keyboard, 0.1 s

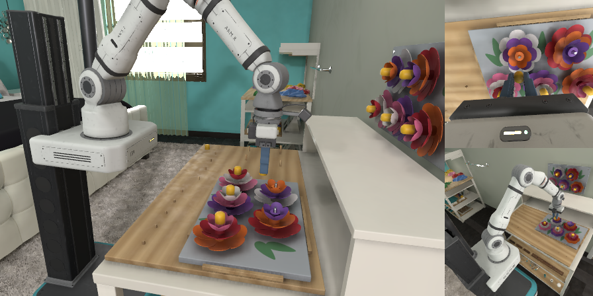R 110 268 651, -1 100 2, -19 1 -98, 19. Base. Camera 1148, 0 32 95, 100 -1 0

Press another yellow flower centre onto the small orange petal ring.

> d7 f5 s2 x10
